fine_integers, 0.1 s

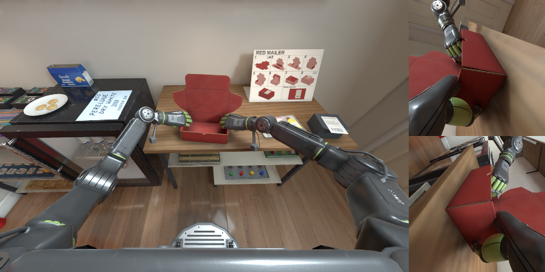R 601 -129 844, 61 6 -79, 12 98 17, 6, tips 15 47 121, 21 67 124, 4 69 125, -12 71 121, -28 74 110. L 621 112 844, 58 -17 -80, 7 98 -16, 4, tips 14 -49 121, 20 -66 125, 4 -69 124, -12 -71 122, -28 -74 110. Base. Head 0 50. Camera 91 -1 1378, 65 0 -76, 0 -100 0
60127,-12862,84402,2173,24819,1605,554,1452,4734,12130,2065,6686,12425,428,6892,12459,-1235,7064,12145,-2774,7389,10954,62101,11212,84382,208,25068,-2285,362,1413,-4880,12070,2029,-6580,12498,393,-6904,12393,-1241,-7089,12192,-2760,-7409,10955,0,0,0,11,8734

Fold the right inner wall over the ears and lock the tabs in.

59947,-13032,82596,1957,24830,1323,0,1552,5234,11930,2065,6585,12425,428,6792,12459,-1235,6964,12145,-2761,7279,10954,61837,11368,82899,256,24985,-2162,8,1813,-6680,11070,2029,-5280,12098,393,-6604,12293,-1241,-6689,12092,-2749,-7232,10947,-2,11,3,14,8733
